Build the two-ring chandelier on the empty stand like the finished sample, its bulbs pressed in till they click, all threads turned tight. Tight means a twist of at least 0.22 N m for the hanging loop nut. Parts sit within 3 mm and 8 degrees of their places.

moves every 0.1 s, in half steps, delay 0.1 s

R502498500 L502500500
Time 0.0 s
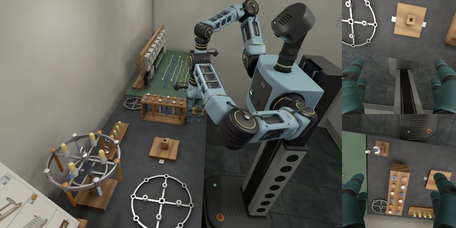C538 R544627507500600500497500400111t519434631i519566631m481566631r481434631e606557549 L531633429500600500502500600112t519566631i519434631m481434631r481566631e552595357

R502494500 L502494500
R502480500e498482498 L502480500e500482500
R502462498e498464498 L502460498e500464500
R504442497e500448498 L502442498e500448500
R504434497e500442498 L504434497e500442502
R504436499e500442498 L504436497e500442502
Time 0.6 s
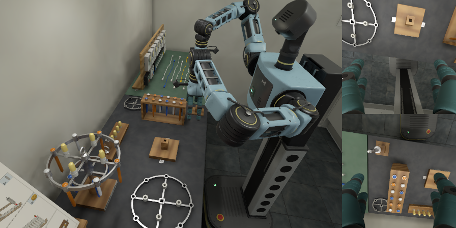C538 R544622507500600500497500400111t519434631i519566631m481566631r481434631e606553549 L531628429500600500502500600112t519566631i519434631m481434631r481566631e552590357

R502444500e496444499 L504446499e500446500
R502462500e494452501 L502462500e500456498
hold
hold
hold
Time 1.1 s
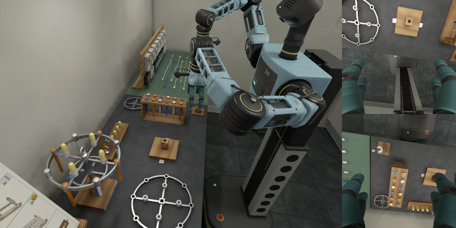C538 R544613507500600500497500400111t519434631i519566631m481566631r481434631e606543549 L531619429500600500502500600112t519566631i519434631m481434631r481566631e552580357

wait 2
R502498500
R501496508502496502500
R501492520503488504500e513500502
R503488538505478505500e525500506
R506482556507466507500e540500507
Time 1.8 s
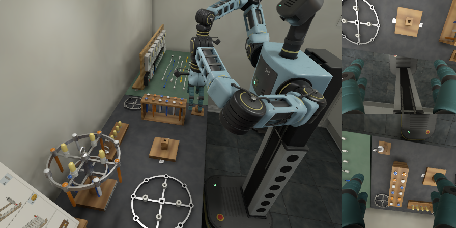C538 R544612508500600500499500400111t519434631i519566631m481566631r481434631e606543550 L531618429500600500502500600112t519566631i519434631m481434631r481566631e552580357

R511478573512456508500e551504511
R515476587514446510500e561510514
R521474598516436507500e570516516
R527476607517426507500e578524519
R536478613519418505500e583532520
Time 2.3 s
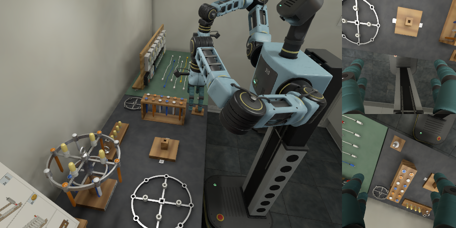C538 R545609522493600505528507404111t519434631i519566631m481566631r481434631e617544553 L531618429500600500502500600112t519566631i519434631m481434631r481566631e552580357

R544486614521408502500e587542521
R550494611520400499500e585554524
R555504602520392497500
R555514592519386495500 L502500498
R552524578519380493500e565582525
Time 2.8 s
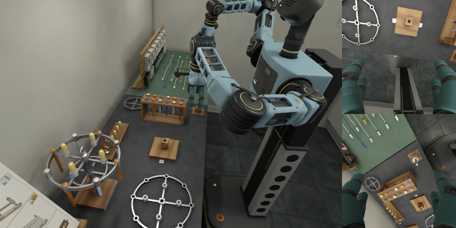C538 R552606544486599510578517439111t519434631i519566631m481566631r481434631e634554558 L531618429500600500502500600112t519566631i519434631m481434631r481566631e552580357

R548534565519376493500e553590525
R541542550519372491500e537594526
R531546535517370493500e528594523
R522548522517372493500e516596524
R514546512517374495500e508592521
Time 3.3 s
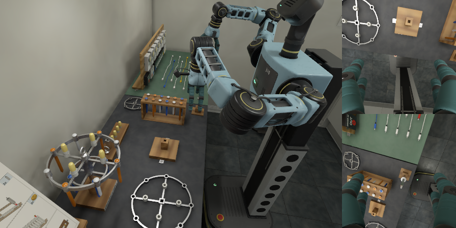C538 R561613557483598507597516518111t519434631i519566631m481566631r481434631e646571562 L531618429500600500502500600112t519566631i519434631m481434631r481566631e552580357

R507544503517380495500e497580519
R499538496518386497500e487572517
R497532492518396497500e484564515
R494526491516408499500e486558513
R494522489514422500500e483542509
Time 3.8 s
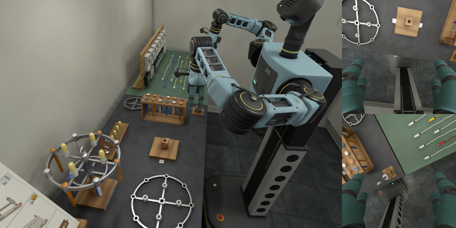C538 R562621558481598503554508584111t519434631i519566631m481566631r481434631e646587566 L531618429500600500502500600112t519566631i519434631m481434631r481566631e552580357

R494516489510438500500e485532509
R494512491508454499500e487524506 Le498504502
R497506494506470499500
R499502496
hold
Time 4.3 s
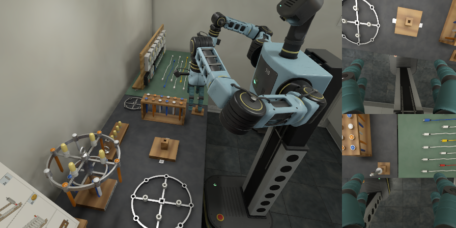C538 R560625557480598502515501599111t519434631i519566631m481566631r481434631e643593567 L531618429500600500502500600112t519566631i519434631m481434631r481566631e552580357

hold
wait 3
R504496497
R503496495
hold
hold
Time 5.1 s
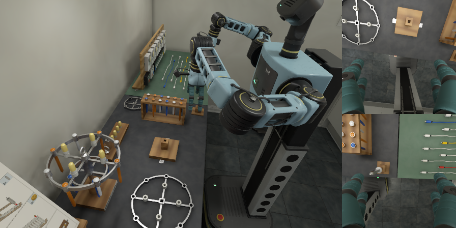C538 R560625557481598502513500599111t519434631i519566631m481566631r481434631e643593567 L531618429500600500502500600112t519566631i519434631m481434631r481566631e552580357

hold
hold
B504499498
B513495494
B525490487
B537484481
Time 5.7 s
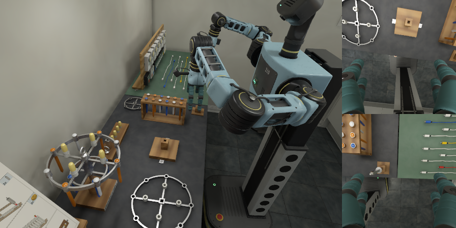C538 R560624557480598503513500599111t519434631i519566631m481566631r481434631e642593568 L530618430500600500503500600112t519566631i519434631m481434631r481566631e550580359

B546481476
R493504505 B552479474
B553478473
B551479475
B544482477
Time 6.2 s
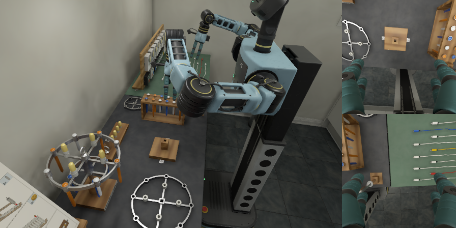C538 R546625574481598504521500598111t519434631i519566631m481566631r481434631e629593577 L505619450500600500511500599112t519566631i519434631m481434631r481566631e520580376

B535486482
B524490488
B511495495
hold
hold
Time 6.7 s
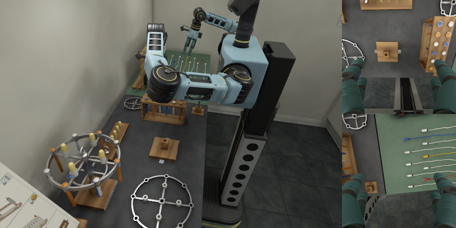C538 R537625587481598505527500596111t519434631i519566631m481566631r481434631e622594584 L489619464500600500517500599112t519566631i519434631m481434631r481566631e501580390

hold
hold
hold
hold
hold
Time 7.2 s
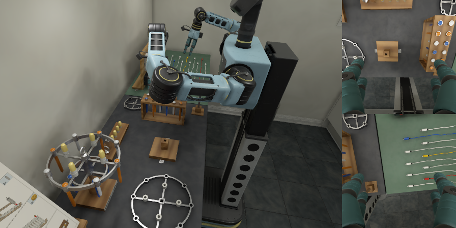C538 R538625586481598505527500596111t519434631i519566631m481566631r481434631e621593584 L490618464500600500517500599112t519566631i519434631m481434631r481566631e501580390

hold
hold
hold
hold
hold
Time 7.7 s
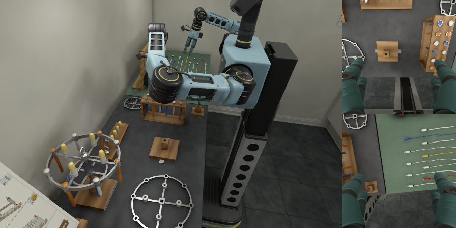C538 R538625586481598505527500596111t519434631i519566631m481566631r481434631e622593584 L490618464500600500517500599112t519566631i519434631m481434631r481566631e501580390

hold
L513504506500506502500t500489500i500511500m500511500r500489500
L524508518501514506500t500488500i500512500m500512500r500488500
L541516535504526510500t500489500i500511500m500511500r500489500
L554522551504534513500t500489500i500511500m500511500r500489500
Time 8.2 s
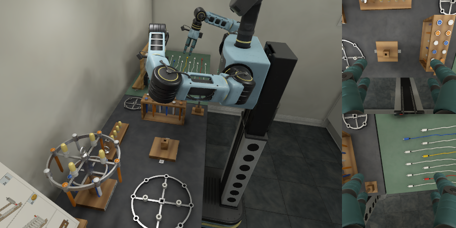C538 R538625586481598505527500596111t519434631i519566631m481566631r481434631e622593584 L491619465499600500519500598100t519557632i519442632m481442632r481558632e501580391

L565528560507542515500t500489500i500511500m500511500r500489500
L570532565507546515500t500489500i500511500m500511500r500489500
L573532566509548515500t500489500i500511500m500511500r500489500
L573532568509548517500t500489500i500511500m500511500r500489500
L573532568511548516500t500489500i500511500m500511500r500489500
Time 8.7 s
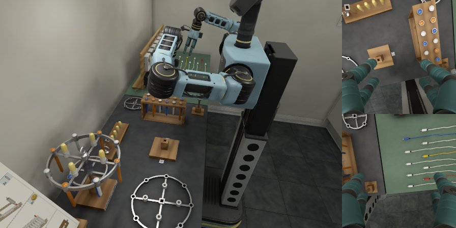C538 R538625586481598505527500596111t519434631i519566631m481566631r481434631e622593584 L503624477490599504545500590068t519541631i519457632m481457632r481543631e499581399

L575532568513548514500t500488500i500511500m500511500r500489500
L575532568514548512500t500488500i500512500m500512500r500488500
L575532568514548512500t500494499i500511499m500511499r500488499
L573532566514548512500t500496499i500506499m500506499r500494499
L573532566516548511500t500496499i500505499m500505499r500495499
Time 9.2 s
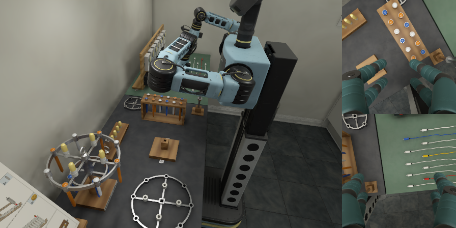C538 R538625586481598505527500596111t519434631i519566631m481566631r481434631e621593584 L516631491484597516571500571035t519524631i519473632m481473632r481527632e498583411

L573532566516548509500t500488497i500515495m500515495r500485495
L573532566518548509500t500497500i500507499m500507499r500493499
L573532566517548507500t500503501i500499501m500499501r500502501
L571532569519548507500
L571532569519548505500
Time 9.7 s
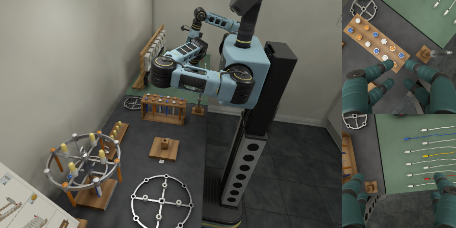C538 R538625586481598505527500596111t519434631i519566631m481566631r481434631e621593584 L530637505484594531589500545019t519518630i519483629m481483629r481517629e499586423

L571532569519548505500
L571532567519548505500
L569532567521548502500i500499500m500499500
L569532567520548500500
L567532567520546500500
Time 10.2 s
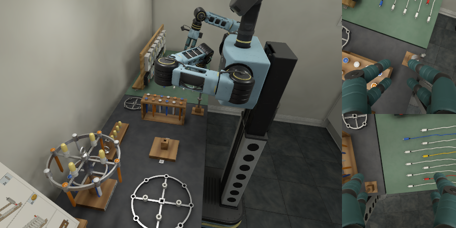C538 R538625586481598505527500596111t519434631i519566631m481566631r481434631e621593584 L544644519493589545599500514027t519522631i519479631m481479631r481522631e502591433

L561528560518542499500
L554524553516536499500
L542520541514530498500
L532516531510522498500
L518508519508514499500
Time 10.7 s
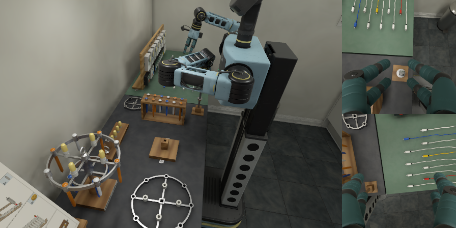C538 R538625586481598505527500596111t519434631i519566631m481566631r481434631e621593584 L556649531508584554599500486028t519522631i519478631m481478631r481522631e505596441

L510504508
hold
hold
L502500498500500500500
hold
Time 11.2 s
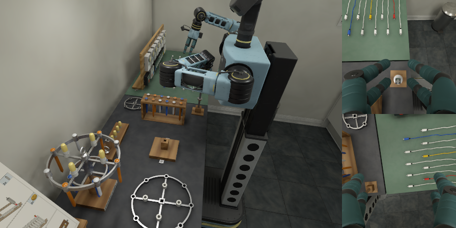C538 R538625586481598505527500596111t519434631i519566631m481566631r481434631e621593584 L558650534512582557598500480028t519522631i519478631m481478631r481522631e506598442

L502502498
L500520498
L500540498
L500552498
L499554496
L499550496
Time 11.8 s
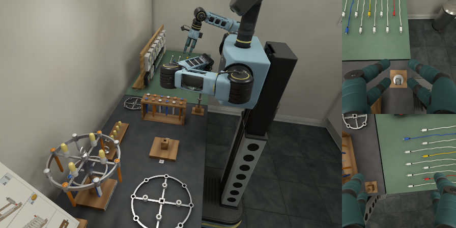C538 R538625586481598505527500596111t519434631i519566631m481566631r481434631e621593584 L558656534512582556598500480028t519522631i519478631m481478631r481522631e506600442

L501544496498500500500
L502532498
hold
hold
Lt500495500i500505500m500505500r500495500
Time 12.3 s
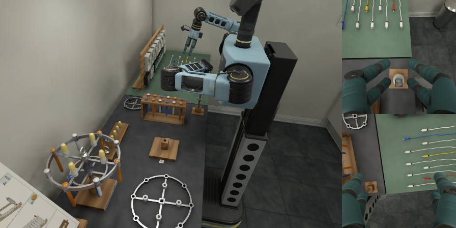C538 R538625586481598505527500596111t519434631i519566631m481566631r481434631e621593584 L558663534512582556598500480028t519522631i519478631m481478631r481522631e507603442

hold
Lt500495500r500495500
Lt500495500i500505500m500505500r500495500
Lt500495500i500505500m500505500r500495500
Lt500495500i500505500m500505500r500495500
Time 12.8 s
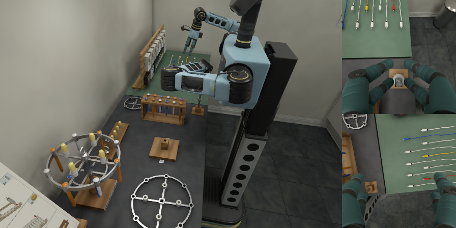C538 R538625586481598505527500596111t519434631i519566631m481566631r481434631e621593584 L558663534512582556598500480015t519515631i519484631m481484631r481516631e507604443

Lt500496500i500505500m500505500r500495500
Lt500496499i500506498m500506498r500494498
Lt500488494i500518491m500519491r500481491
Lt500482489i500528482m500530481r500470481
Lt500485492i500523486m500529483r500471483
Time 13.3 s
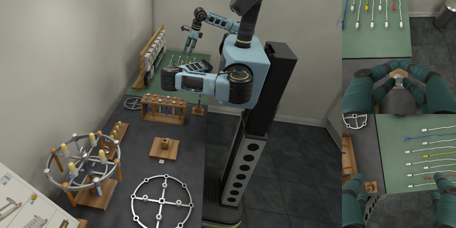C538 R538625586481598505527500596111t519434631i519566631m481566631r481434631e621593584 L558663534512582556598500480000t519506629i519495628m481489631r481511631e507604443

Lt500493496i500513493m500520489r500480489
Lt500500499i500503498m500511495r500489495
Lt500506502i500494502m500502499r500498499
hold
hold
Lt500490495i500514492m500520490r500480490
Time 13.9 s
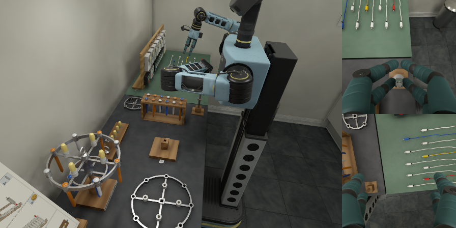C538 R538625586481598505527500596111t519434631i519566631m481566631r481434631e621593584 L558663534512582556598500480004t519511630i519491629m481487631r481512631e507604443

Lt500477486i500532477m500536475r500464475
Lt500472480i500538466m500544462r500456462
L503498495t500480486i500529476m500539470r500461470
L503496495t500486491i500522484m500532478r500468478
Lt500492496i500514491m500525486r500475486
Lt500498499i500505497m500517492r500483492
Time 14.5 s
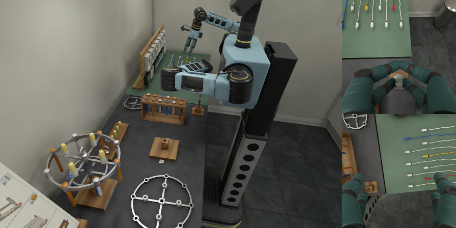C538 R538625586481598505527500596111t519434631i519566631m481566631r481434631e621593584 L558663534512582556598500480000t519506627i519496626m481489630r481511630e507604443

Lt500504501i500496501m500508497r500492497
Lt500507503i500490503m500502499r500498499
hold
Lt500491496i500512493m500522489r500478489
Lt500476485i500533477m500538473r500462473
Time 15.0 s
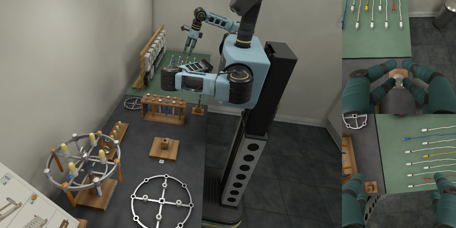C538 R538625586481598505527500596111t519434631i519566631m481566631r481434631e621593584 L558663534512582556598500480008t519513630i519488628m481488630r481512630e507604442

Lt500471479i500539466m500544461r500456461
Lt500479485i500529475m500541466r500459466
L501494496t500485491i500522484m500535475r500465475
L501474496t500491494i500515490m500528482r500472482
L501450496t500497498i500506496m500520489r500479489
L499426494t500503501i500497501m500512495r500488495
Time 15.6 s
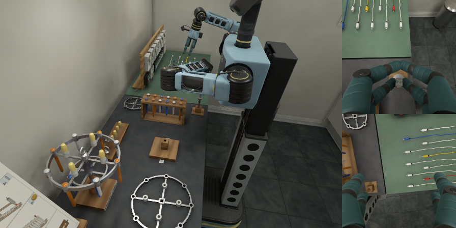C538 R538625586481598505527500596111t519434631i519566631m481566631r481434631e621593584 L558661534512582556598500480000t519507626i519497624m481489630r481511630e507603442

L494410489t500508504i500488505m500502499r500498499
L476402470
L456400449t500499500i500501500m500512495r500489495
L439400430t500482490i500525485m500531482r500469482
L431402419t500470480i500539467m500543464r500457464
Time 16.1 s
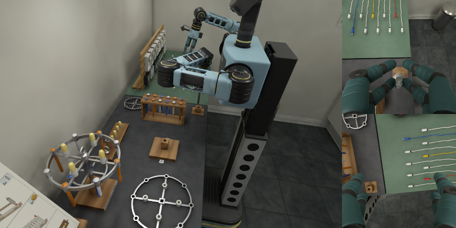C538 R538625586481598505527500596111t519434631i519566631m481566631r481434631e621593584 L554644529511582556598500480005t519511629i519490627m481488630r481512630e504595438

L428404413i500533470m500543461r500456461
L426408412500500500500t500482489i500525480m500539470r500461470
L423418406500498500500t500488493i500518488m500532478r500467478
L419432398t500494496i500510493m500525485r500475485
L416452391t500499500i500502499m500517492r500483492
